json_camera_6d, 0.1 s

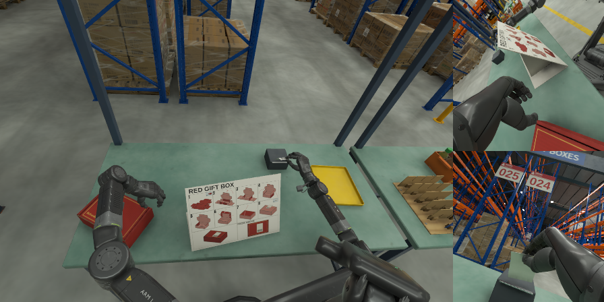R 327 42 1190, -52 -25 82, 6 -96 -26, 0, tips 15 41 124, 21 51 125, 4 54 125, -12 58 121, -28 53 109. L -310 225 933, -9 69 72, -96 13 -25, 36, tips 15 -21 124, 21 -72 125, 4 -72 125, -12 -73 122, -28 -75 109. Base. Camera 1014, 9 -70 -71
{"right": {"position": [0.327, 0.042, 1.190], "rotation": [-0.851, 0.085, -0.518, 0.060, -0.965, -0.257], "gripper": 0.000, "thumb": [0.015, 0.041, 0.124], "index": [0.021, 0.051, 0.125], "middle": [0.004, 0.054, 0.125], "ring": [-0.012, 0.058, 0.121], "little": [-0.028, 0.053, 0.109]}, "left": {"position": [-0.310, 0.225, 0.933], "rotation": [0.265, 0.711, -0.651, -0.959, 0.128, -0.251], "gripper": 0.036, "thumb": [0.015, -0.021, 0.124], "index": [0.021, -0.072, 0.125], "middle": [0.004, -0.072, 0.125], "ring": [-0.012, -0.073, 0.122], "little": [-0.028, -0.075, 0.109]}, "base": [0.000, 0.000, 0.000]}

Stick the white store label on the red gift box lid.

{"right": {"position": [0.315, 0.024, 1.135], "rotation": [-0.845, 0.071, -0.530, 0.075, -0.966, -0.248], "gripper": 0.000, "thumb": [0.017, 0.054, 0.119], "index": [0.020, 0.039, 0.120], "middle": [0.004, 0.049, 0.123], "ring": [-0.012, 0.058, 0.121], "little": [-0.028, 0.053, 0.109]}, "left": {"position": [-0.310, 0.225, 0.934], "rotation": [0.265, 0.710, -0.652, -0.959, 0.128, -0.251], "gripper": 0.036, "thumb": [0.015, -0.021, 0.124], "index": [0.021, -0.072, 0.125], "middle": [0.004, -0.072, 0.125], "ring": [-0.012, -0.073, 0.122], "little": [-0.028, -0.075, 0.109]}, "base": [0.000, 0.000, 0.000]}
